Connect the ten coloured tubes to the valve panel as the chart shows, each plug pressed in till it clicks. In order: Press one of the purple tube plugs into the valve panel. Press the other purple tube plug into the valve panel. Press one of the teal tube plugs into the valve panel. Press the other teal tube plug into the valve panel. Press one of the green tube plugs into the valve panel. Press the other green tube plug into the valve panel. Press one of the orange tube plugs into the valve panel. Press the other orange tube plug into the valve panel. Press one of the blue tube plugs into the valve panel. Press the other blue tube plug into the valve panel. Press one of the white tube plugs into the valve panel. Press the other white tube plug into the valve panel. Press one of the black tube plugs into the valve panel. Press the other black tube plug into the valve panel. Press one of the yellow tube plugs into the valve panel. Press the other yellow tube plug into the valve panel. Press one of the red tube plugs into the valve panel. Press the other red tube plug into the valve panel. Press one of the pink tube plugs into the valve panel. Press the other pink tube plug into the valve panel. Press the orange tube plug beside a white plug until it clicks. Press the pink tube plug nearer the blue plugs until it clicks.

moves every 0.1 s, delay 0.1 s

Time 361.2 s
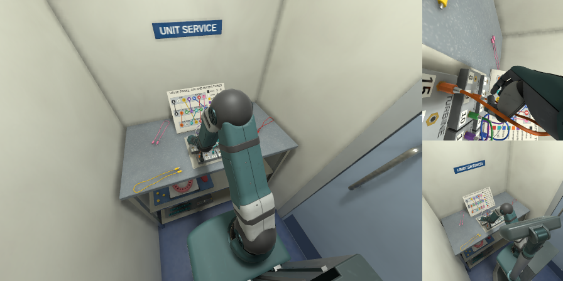C547 R476664396526574562410496543002t517534607i518559608m506543573e509547313 E481547

Rm500500501
hold
hold
R500503501
R501508503
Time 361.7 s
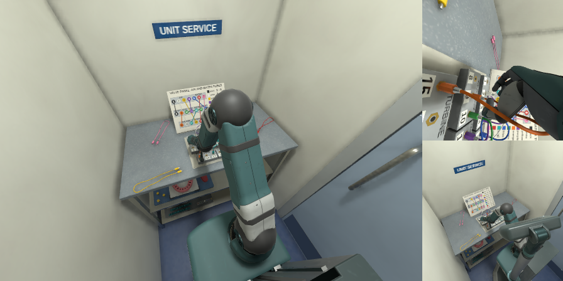C547 R476664396526574562410496543010t517529606i517565608m506543574e509547313 E481547

R502511504500501500500
R502512505
R501512505
R502512505
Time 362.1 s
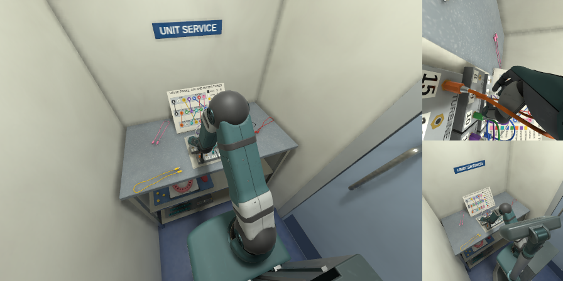C547 R477668398527574561410496543011t517529607i517565608m506543574e508550317 E481547

R502511505500501500500
R503510505
R502507504
R501504502
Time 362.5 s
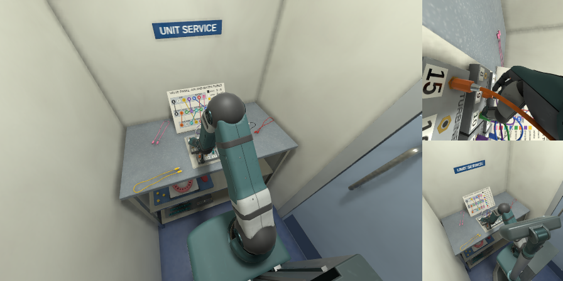C547 R478673400527574561410497544011t517529607i517565608m506543574e507553321 E481547

hold
Rt500501500i500499500
Rt500505500i500495500
hold
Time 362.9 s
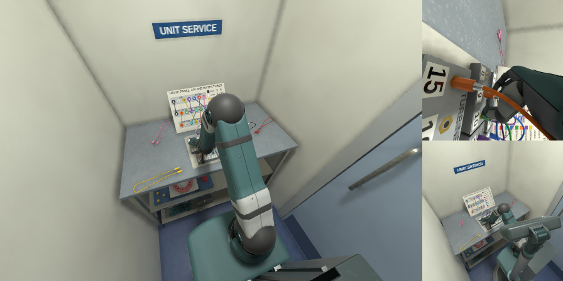C547 R478673401527574561410497544010t517529607i518565608m506543574e506554321 E481547

Ri500495500
Rt500498500i501495500
Ri500495500
Ri500495500
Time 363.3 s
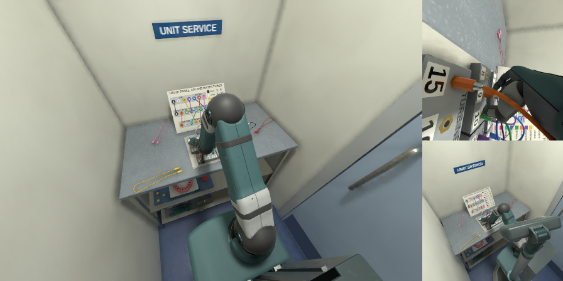C547 R478673401527574561410497544005t517531607i518559608m506543574e506554321 E481547

Ri500495500
Ri500497500
Rt500503499i500498499m500500499
Rt501506498i501496497m500500497
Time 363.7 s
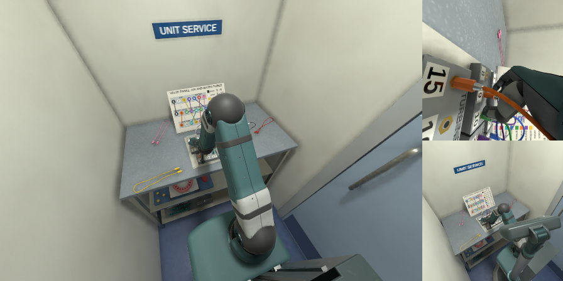C547 R478673401527574561410497544005t517530607i519555609m506543574e506554321 E481547

Rt501508497i501494496
Rt501507497m500500497
Ri501493497m500500497
Rt500506497m500500497
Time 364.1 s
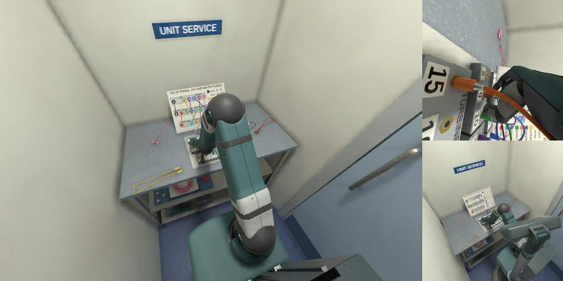C547 R478673400527574561410497544002t518533606i519555608m506544572e506554321 E481547

Rt500506497m500500497
hold
Rt501507497i502492496m500500497
hold
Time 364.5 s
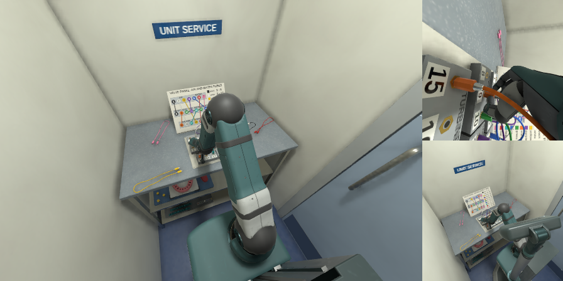C547 R478673400527574561410497544001t518534607i519555609m507544569e506554321 E481547

Rt501512494i503487492m500500497
Rt502519488i504480486m500500497
R500501500t502522486i504478483
R500502500t503522486m500501498
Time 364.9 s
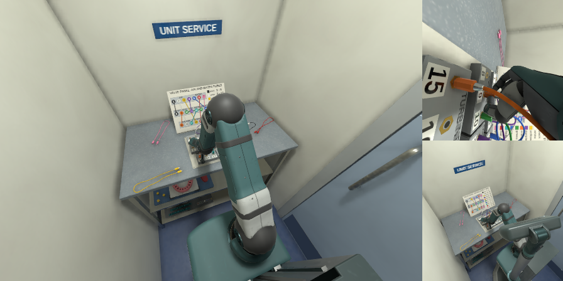C547 R478673400527574561410497544001t517534607i519555609m507544565e506554321 E481547

R501504500
R501506500m500501499
R501508499m500500499
R501509499
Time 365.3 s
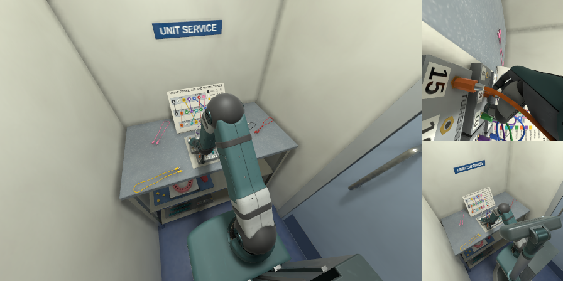C547 R478674401527574562410496544002t517534606i519556609m507545563e506554322 E481547

hold
hold
hold
hold
R501506500
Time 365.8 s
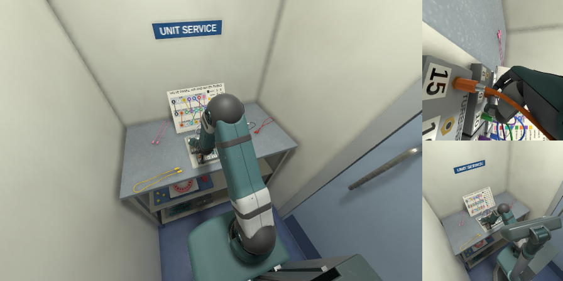C547 R478674401527574562410496544001t517534606i519556609m507545563e506555322 E481547

R501503500
R501501501
R501498501
hold
